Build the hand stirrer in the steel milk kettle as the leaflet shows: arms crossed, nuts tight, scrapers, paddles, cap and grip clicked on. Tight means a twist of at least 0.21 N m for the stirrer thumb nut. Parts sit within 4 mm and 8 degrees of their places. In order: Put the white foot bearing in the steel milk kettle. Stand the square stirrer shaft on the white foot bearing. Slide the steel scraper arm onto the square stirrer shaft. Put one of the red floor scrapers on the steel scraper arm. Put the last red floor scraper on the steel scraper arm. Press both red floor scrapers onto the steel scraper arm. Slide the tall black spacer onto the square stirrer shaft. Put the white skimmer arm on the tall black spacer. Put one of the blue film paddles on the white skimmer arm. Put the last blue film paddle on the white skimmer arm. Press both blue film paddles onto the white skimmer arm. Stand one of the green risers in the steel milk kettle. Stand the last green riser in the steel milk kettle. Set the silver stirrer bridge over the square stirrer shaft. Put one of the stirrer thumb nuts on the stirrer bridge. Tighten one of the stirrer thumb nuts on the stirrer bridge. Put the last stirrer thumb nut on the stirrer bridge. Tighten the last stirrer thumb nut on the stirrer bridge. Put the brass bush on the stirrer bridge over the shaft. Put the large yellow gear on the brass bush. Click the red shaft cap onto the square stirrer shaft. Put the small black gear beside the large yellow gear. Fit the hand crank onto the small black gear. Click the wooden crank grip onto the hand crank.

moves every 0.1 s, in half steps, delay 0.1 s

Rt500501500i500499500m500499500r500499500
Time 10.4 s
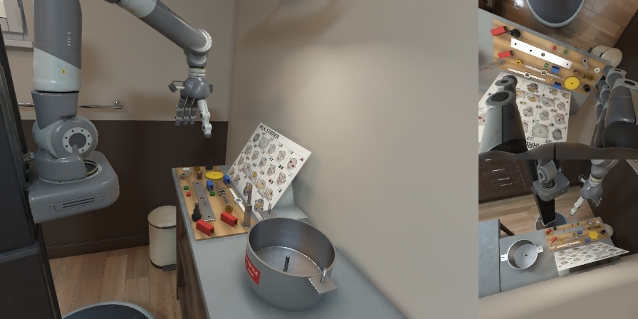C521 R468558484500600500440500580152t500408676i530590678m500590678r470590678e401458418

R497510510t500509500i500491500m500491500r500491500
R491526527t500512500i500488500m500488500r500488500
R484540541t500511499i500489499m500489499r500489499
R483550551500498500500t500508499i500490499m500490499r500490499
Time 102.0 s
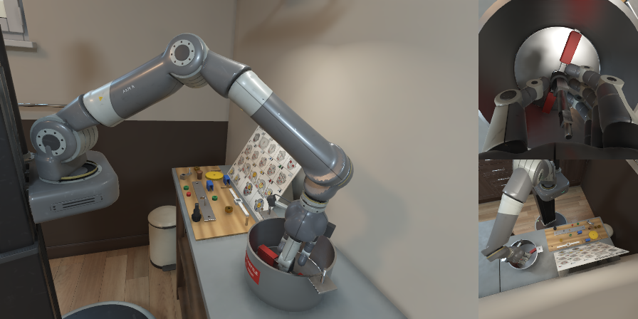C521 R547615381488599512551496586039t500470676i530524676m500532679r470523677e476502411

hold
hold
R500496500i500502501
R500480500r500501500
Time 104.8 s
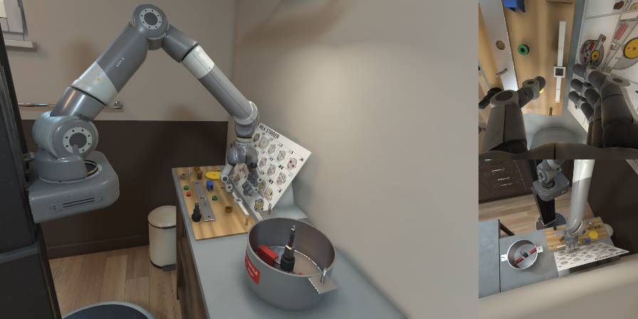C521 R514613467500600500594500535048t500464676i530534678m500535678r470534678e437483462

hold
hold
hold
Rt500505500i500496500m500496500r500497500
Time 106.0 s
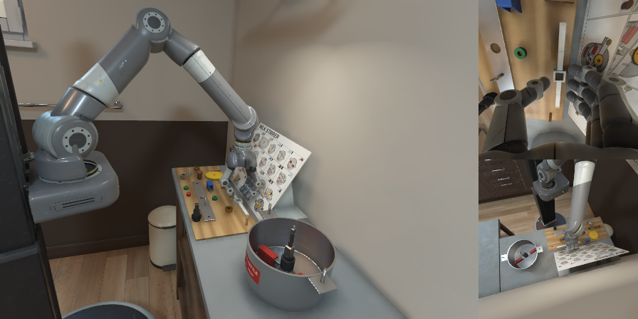C521 R514616468500600500594500535031t500473675i530527678m500527677r470528678e438484463

R502524501
R501518498i500501500
R501516498e506510506
R500514500e504510508
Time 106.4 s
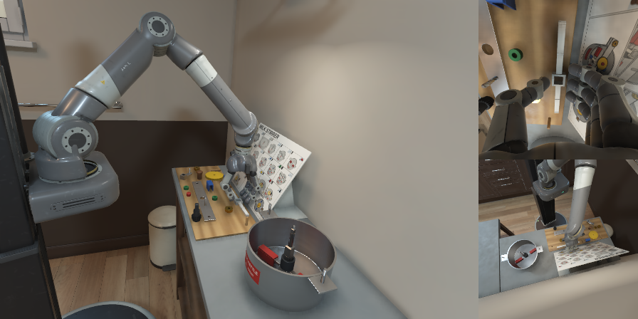C521 R514620468500600500594500535032t500472676i530527678m500528678r470527678e440487464

R500508500e503506503
hold
R495500496
R490500497
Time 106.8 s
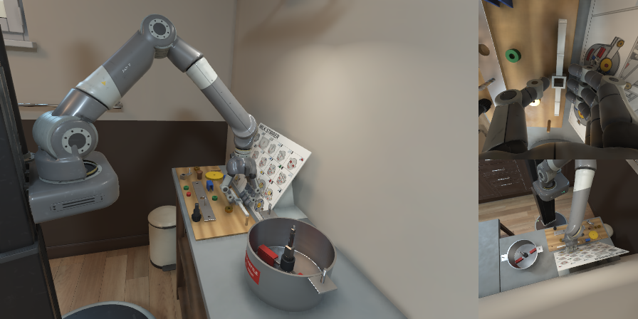C521 R514622468500600500594500535032t500472676i530527678m500527678r470527678e440487465

R492500498
hold
R502504501
R506506502
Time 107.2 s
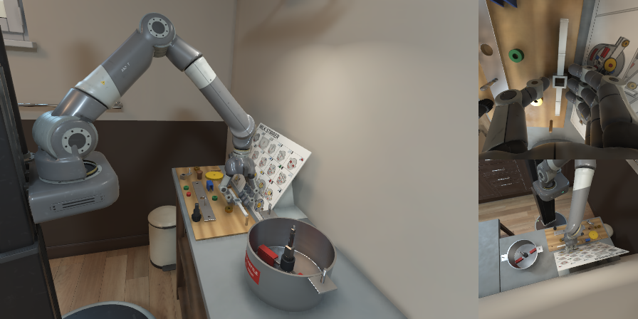C521 R513622467500600500594500535033t500471676i530527678m500527678r470527678e440487464

hold
hold
hold
Rt500505500i500496500m500495500r500496500
hold
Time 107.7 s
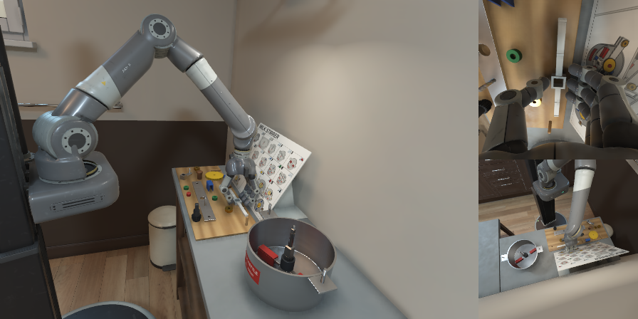C521 R513623467500600500594500535032t500471676i530527678m500527678r470527678e440487465

Rt500505500i500496500m500495500r500496500
Rt500505500i500496500m500495500r500496500
Rt500500499i500496501m500499500r500496501
Ri500496500r500496500
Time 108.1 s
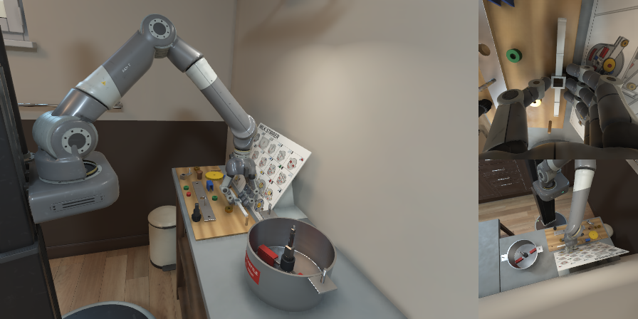C521 R513623467500600500594500535025t500475676i530522678m500523679r470522678e440487465

Ri500495500m500500499r500495500
Ri500495500r500494500
Rt500499500i500495500r500495500
Ri500495500r500495500
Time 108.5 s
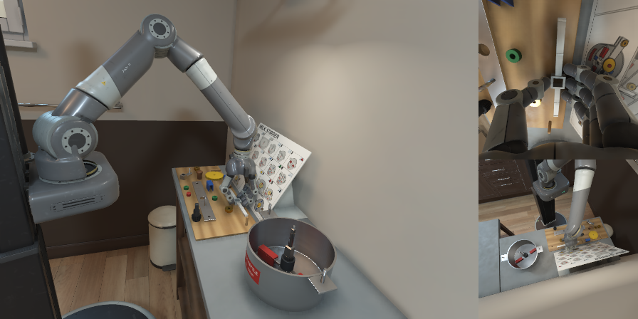C521 R514623467500600500594500535027t500474675i530517678m500524678r470516678e440487465

Ri500495500r500494500
Ri500495500r500494500
Rt500503499i500499499m500499500r500498499
Rt500511497i500496498m500495499r500496498
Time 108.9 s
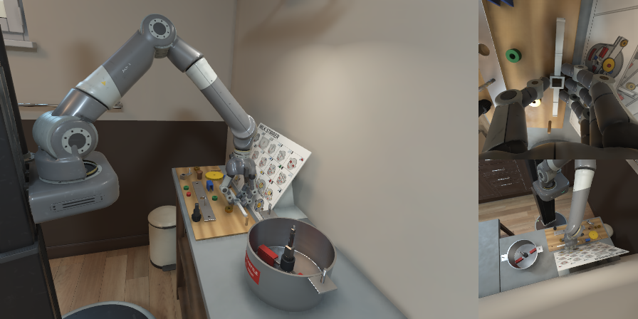C521 R514623467500600500594500535028t500472676i530513679m500523678r470512679e440487465

Rt500519493i500493496m500491497r500493496
Rt500519493i500491496r500491496
Ri500490496m500492498r500490496
hold
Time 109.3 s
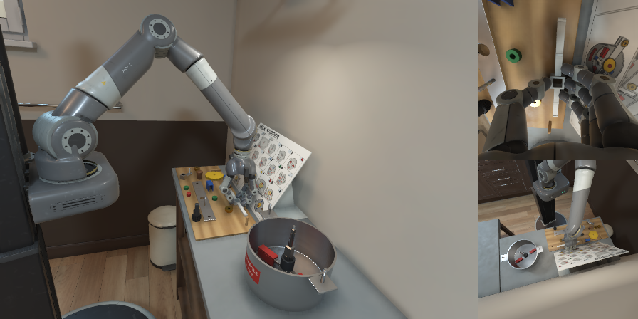C521 R514623467500600500594500535023t500475675i530513678m500521677r470512678e440487465

hold
R500478500m500492497
R501452498
R506430489502502501500
R510420476502506501500
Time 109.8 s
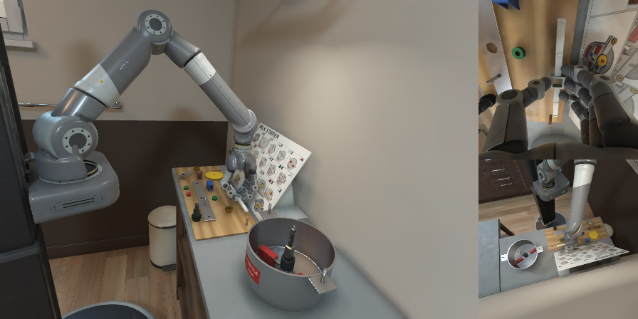C521 R514614467500600500594500534023t500475675i530513678m500521677r470512678e437483461

R521414448500520500500
R530416426500534500500e488476473
R538426409499544502500
R541438400499550502500
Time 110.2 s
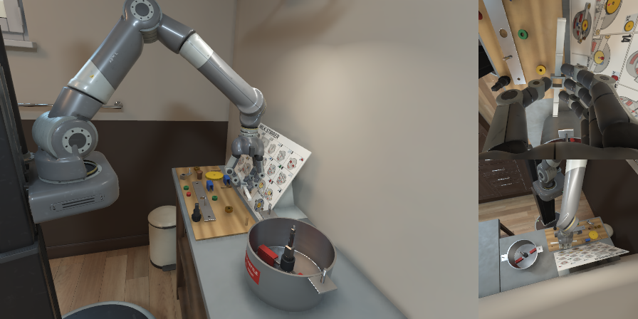C521 R520595451501600501599499512023t500475675i530513678m500521677r470512678e434477454

R545448395498552499500
R544456390498552499500
R545462388500552500500
R547464387500552500500
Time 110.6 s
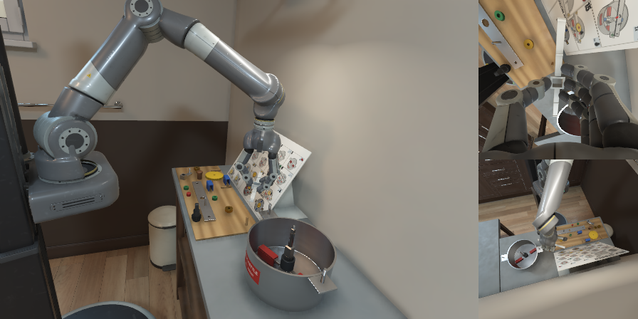C521 R529585427501600500596499472023t500475675i530513678m500521677r470512678e440477449

R545466386498552499500e549524484
R545466388498550499500e552528481
R547470389499546497500e557530472
R547476387499540497500
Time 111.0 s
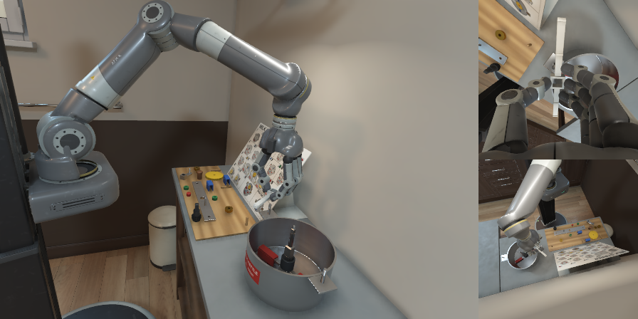C521 R539578402501600499578499438023t500475675i530513678m500521677r470512678e452483444

R543490394500526500500
R536504409500512500500
R524524440
R508534475
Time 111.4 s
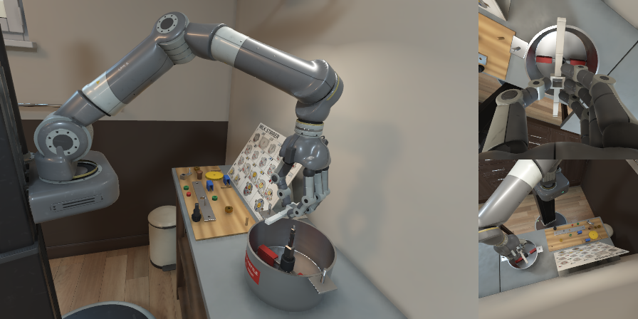C521 R547578383500600499569499428023t500475675i530513678m500521677r470512678e464490434

R501524496
hold
hold
hold
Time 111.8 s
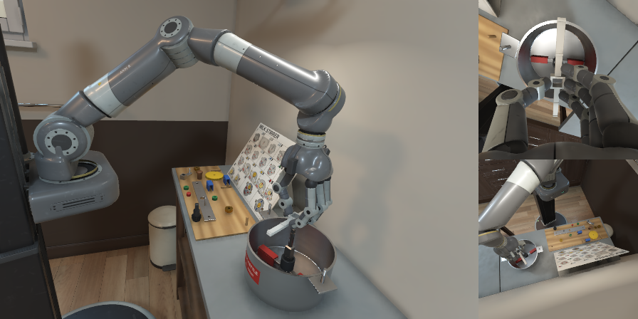C521 R547582382501600499570499428023t500475675i530513678m500521677r470512678e464491434

R500520500500502500500
R503540499499504502500
R503548499
R500546500
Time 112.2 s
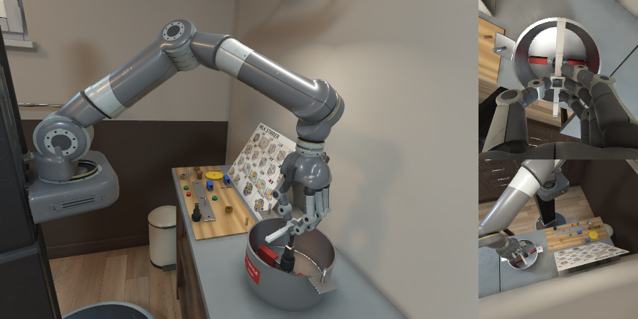C521 R547589382500600499568499427023t500475675i530513678m500521677r470512678e467494434

R498546499e511520510
R500544500
R500536500
R500526500
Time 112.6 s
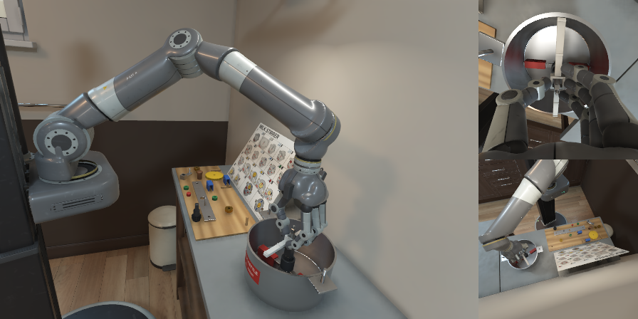C521 R547598382500600499568499427023t500475675i530513678m500521677r470512678e470498435

R500520500
R500518500
R498510499
hold
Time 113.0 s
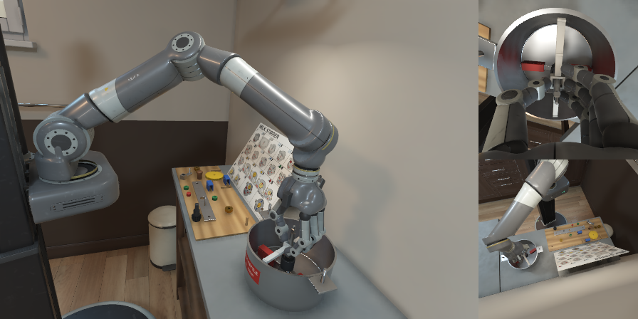C521 R547602382500600499568499427023t500475675i530513678m500521677r470512678e471499435

hold
hold
R500508500500516500500
R500516500500530500500
R500518500500534500500
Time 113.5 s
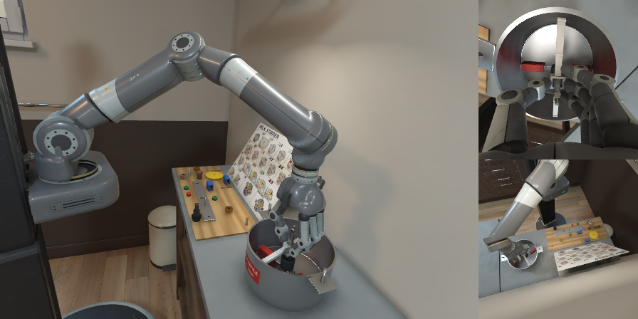C521 R547603382500600499562499422023t500475675i530513678m500521677r470512678e471501437

R500514500500534500500
R502514501500536500500
R502516501500534500500
R501518503501522498500
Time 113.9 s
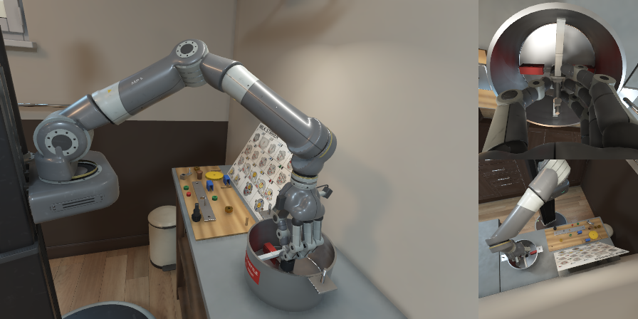C521 R547606382500600499542499409023t500475675i530513678m500521677r470512678e473504438

R502518501499510497500
R502510501
R502504501500500500500
hold
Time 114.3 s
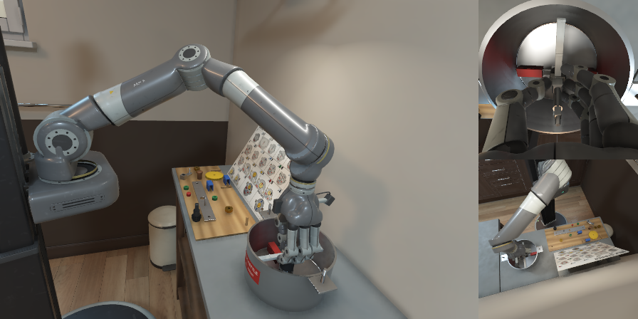C521 R547609382500600498532498405022t500475675i530513678m500521677r470512678e474506440

hold
Rt500509498i500495499m500496499r500495498
Rt500499500i500499500m500499500r500499500
Rt500498500i500501500m500501500r500502500
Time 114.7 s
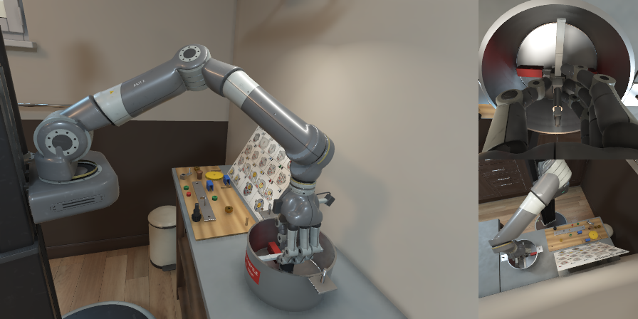C521 R547609382500600499532499405023t500474675i530513678m500521677r470513678e474506440

Rt500498500i500503500m500503500r500503500
Rt500497500i500504500m500504500r500504500
R500500500t500495500i500510500m500506500r500509500
Ri500511500m500504500r500512500
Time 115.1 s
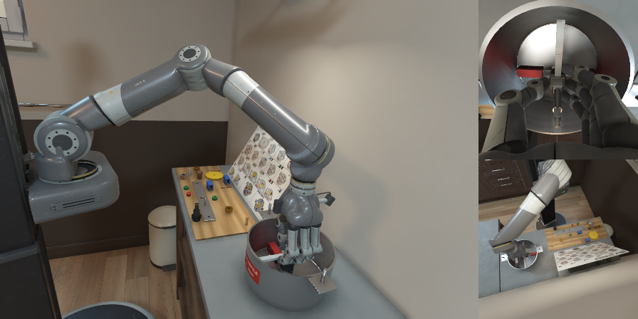C521 R547609382500600499532499405030t500471675i530516678m500524678r470516678e474506440

Rt500499500i500509500m500502500
Rt500502500
hold
R500488500i500501500
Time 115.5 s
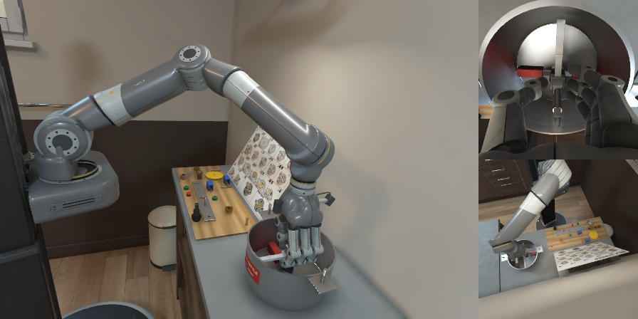C521 R547609382500600499532499405035t500469675i530527678m500527678r470527678e474506440

R500468500
R500444500e487480502
R500424500e483474501
R499406504
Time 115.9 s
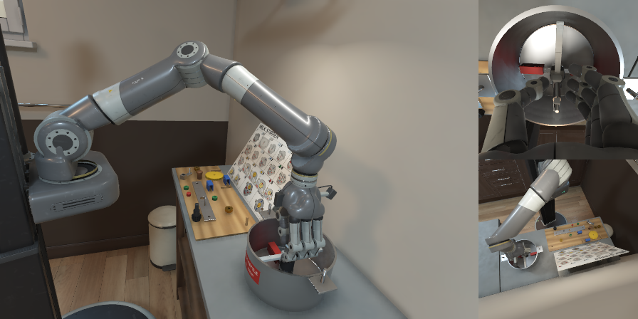C521 R547600382501600499532499405033t500470675i530527678m500527678r470527678e471502440

R495394509
R485408533500496500500
R471446575500488500500
R461482607501476496500
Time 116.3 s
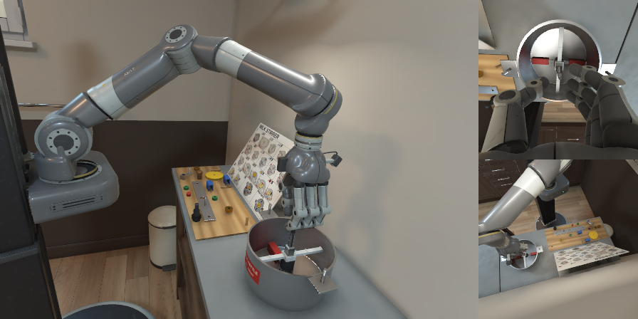C521 R545580387502600499534498406033t500471675i530527678m500527678r470527678e461491443

R456506616501462492500e422456552
R455518612503454490500e421458542
R456524610506450489500
R456526610506448489500
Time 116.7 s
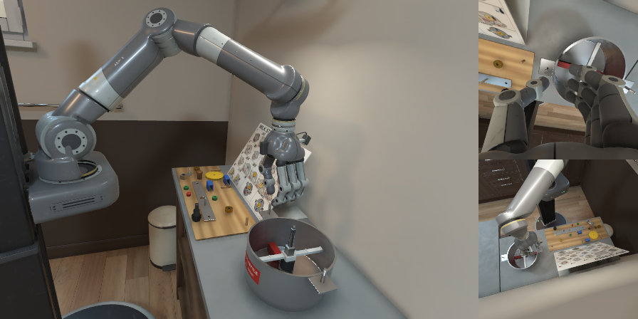C521 R537581409507600501556496418033t500471675i530527678m500527678r470527678e448484451

R456526610506448489500
R458526610508448490500
R458528608509448490500
R457528606511448493500e469480486
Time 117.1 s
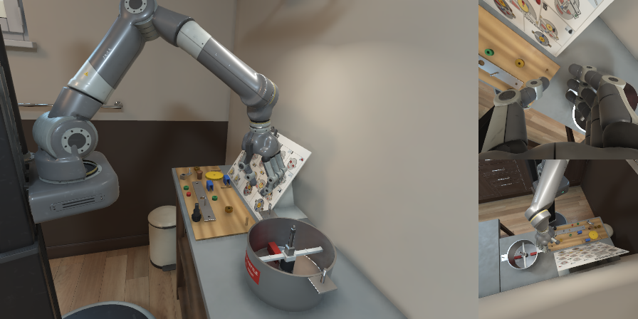C521 R527588437515598511587493450033t500471675i530527678m500527678r470527678e431473450

R457528608513448494500e480486489
R458528608513448494500
R460528609513448494500
R461528607514448496500
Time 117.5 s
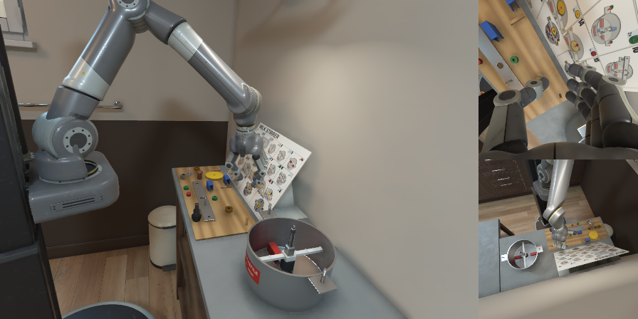C521 R518594461513596524599490488033t500471675i530527678m500527678r470527678e428471449

R461528607513450498500
R461528607513458498500
R460530609511468499500e507518530
R462532603506480500500
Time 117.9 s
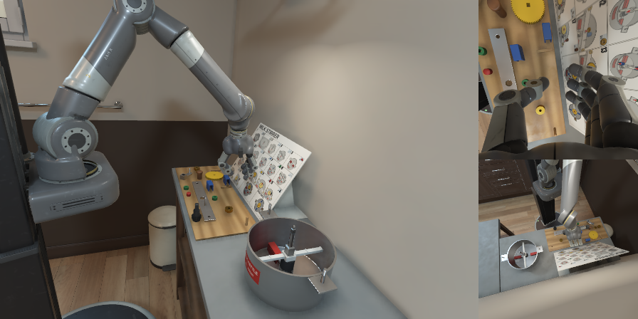C521 R509600486504593536597487521033t500471675i530527678m500527678r470527678e431474452

R465532596
R473530571
R483532541
R494528517
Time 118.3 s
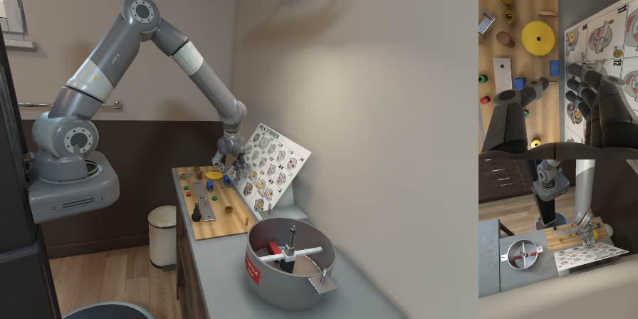C521 R502608504502593537595487527033t500471675i530527678m500527678r470527678e430478460

R500514506502500501500
hold
hold
hold
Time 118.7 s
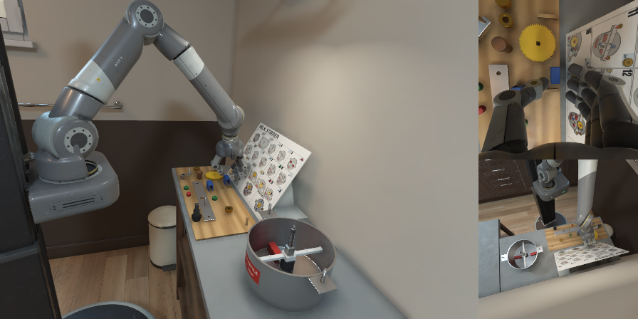C521 R502611506502593538595487527033t500471675i530527678m500527678r470527678e431479460

hold
R498512499i500499500r500499500
R494526498t500503499i500497499m500499500r500497499
R496532499t500502501i500496500m500498501r500496500
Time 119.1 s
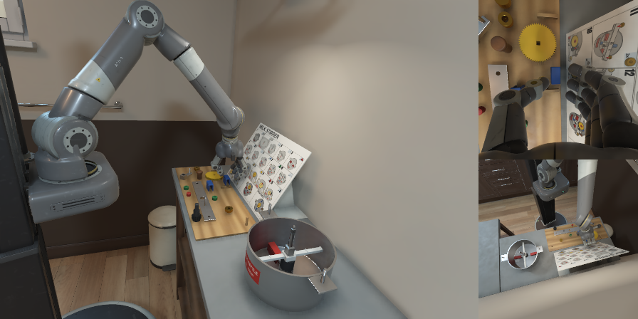C521 R502613505502593538595487527033t500471675i530526678m500527678r470527678e432480461

R498528499t500502500i500499500m500499500r500499500
R499526497t500506499i500497499m500497499r500497499
R500520500t500501500i500499500m500499500r500499500
R500512500t500504499i500497500m500497500r500497500
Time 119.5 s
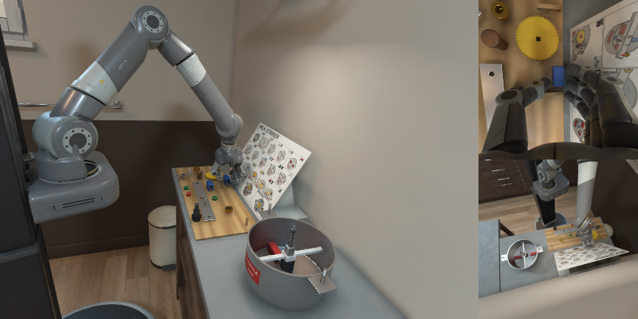C521 R501619505502593538595487527027t500474675i530524677m500525677r470524678e435482462

Rt500499501i500500501m500499501r500500501
Rt500502500i500499500m500499500r500499500
Rt500499501i500501500r500501500
Rt500504502m500497501
Rt500506501m500496500
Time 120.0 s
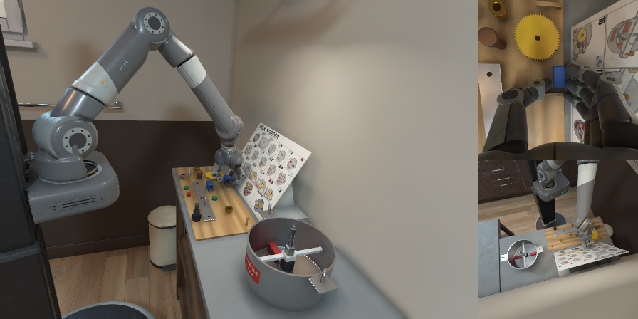C521 R501620505502592538595487527024t500475676i530523678m500523678r470523678e435483463

Rt500507500m500495500
Rt500509498m500494499
Rt500510498m500494499
hold
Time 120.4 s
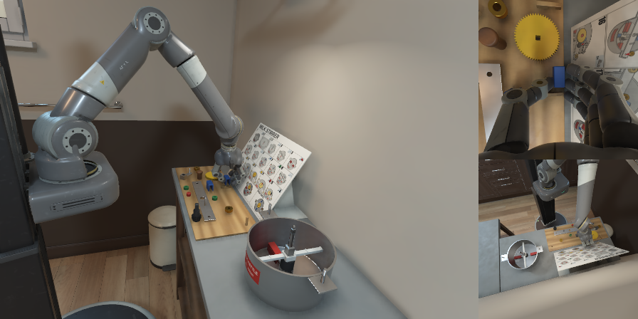C521 R501620505502592538595487527017t500482676i530523678m500522679r470523678e435483463

Rm500492498
Rt500506498m500491497
hold
hold
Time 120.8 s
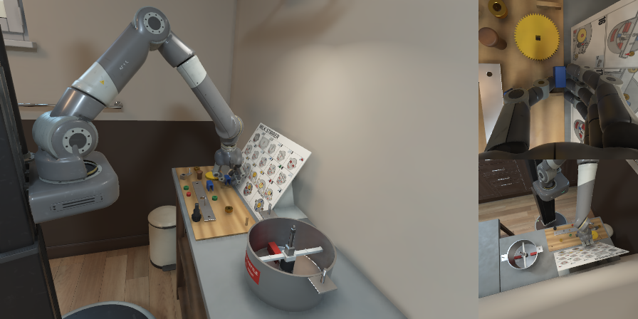C521 R501619505502592538595487527016t500483677i530523678m500522679r470523678e435483463

R501478498
R501458490
R500452460e480472472
R502460429500498500500e488470460
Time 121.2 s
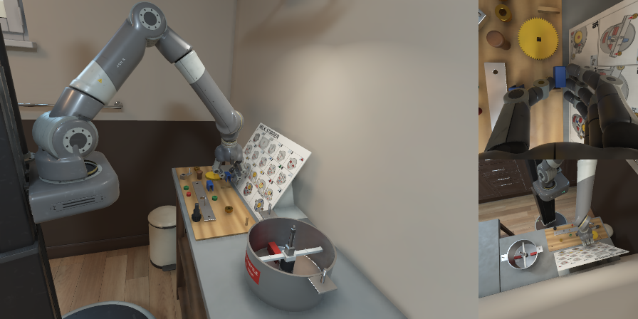C521 R501612501502592538595487527016t500483677i530523678m500522679r470523678e432478459

R504464403500488500500e500470448
R507466387500478500500
R507468382501466503500
R507470382499456502500
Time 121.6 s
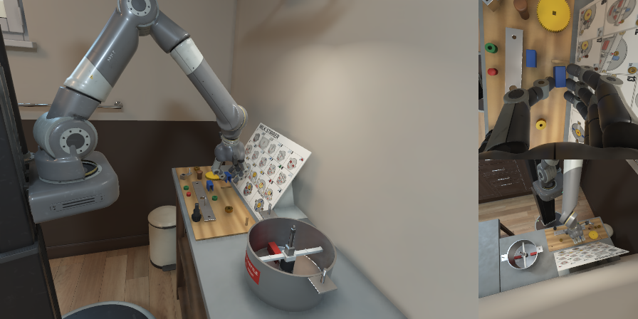C521 R502606482498592539591486538016t500483677i530523678m500522679r470523678e432473450

R509472381499450502500
R512472380499446502500
R518472380499446502500
R524474382499446502500e542514467
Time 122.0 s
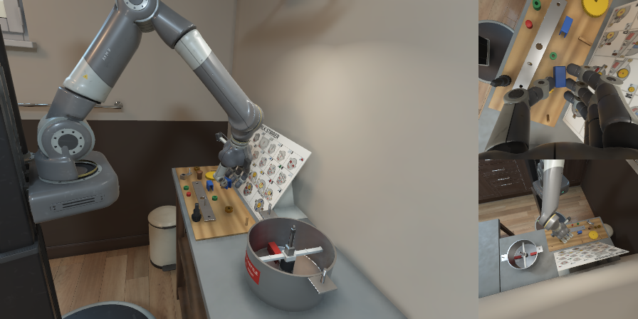C521 R504598452482592535567486573016t500483677i530523678m500522679r470524678e440472435

R529474385499446502500e545520471
R533472387499446502500e548522469
R537472386499446502500e550524468
R543472388499446502500e551528466
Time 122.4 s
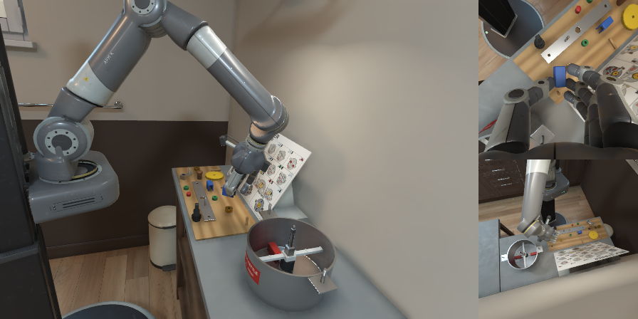C521 R509593430471592527538485591016t500483677i530523678m500522679r470524678e447475430

R548474391499446502500e551534466
R552476393499446502500
R554478391499448502500
R556482392500452500500
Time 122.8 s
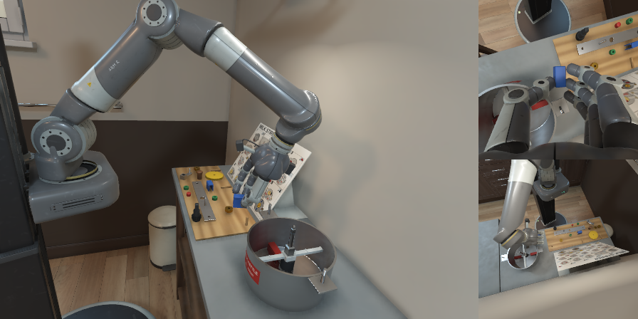C521 R520586402462592511494485599016t500483677i530523678m500522679r470524678e460483419

R557494395500460500500
R555510396498472499500
R544540416498486499500
R531562438500494500500e543556476
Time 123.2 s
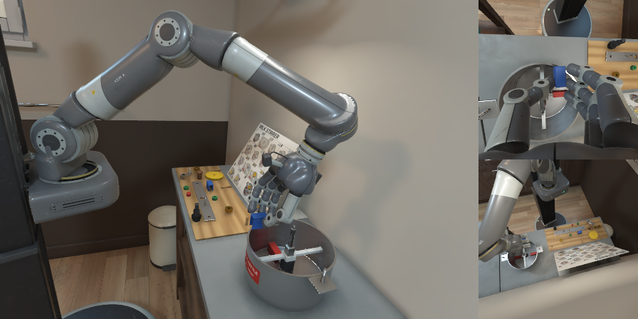C521 R531589380460592503473485595016t500483677i530523678m500522679r470524678e471494409

R517562468
R508550490
R502528501
hold
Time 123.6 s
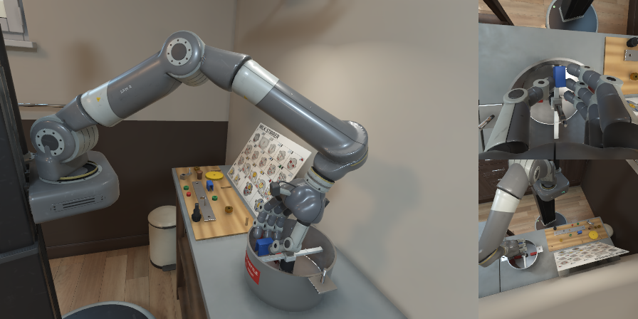C521 R534599376460591503472485595016t500483677i530523678m500522679r470524678e475501408

R500500500
hold
R500502500498500499500
R497512503499500497500
